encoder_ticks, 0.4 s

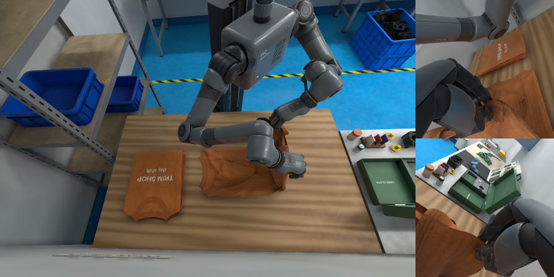R joints -2 49 20 133 77 -83 -12, 469 -302 286, 11 11 -99, 74 66 15, 1, tips 18 43 121, 25 61 126, 6 60 125, -13 51 121. L joints 49 14 -46 121 76 -82 -16, 322 -178 290, -7 -15 -99, 37 91 -17, 0, tips 18 -45 120, 25 -61 125, 6 -60 125, -13 -53 121. Torso joints 672. Base. Camera 469 -637 957, -39 28 -87, 69 72 -8
2020,2606,2279,3564,2929,1103,1906,1,18,43,121,25,61,126,6,60,125,-13,51,121,2602,2204,1519,3426,2909,1113,1865,0,18,-45,120,25,-61,125,6,-60,125,-13,-53,121,672,0,0,2048

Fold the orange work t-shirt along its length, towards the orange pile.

2012,2598,2306,3568,2944,1083,1896,0,23,75,103,23,33,113,6,45,118,-13,51,121,2606,2193,1512,3429,2899,1120,1879,0,23,-74,103,23,-35,114,6,-46,119,-13,-53,121,672,0,0,2048
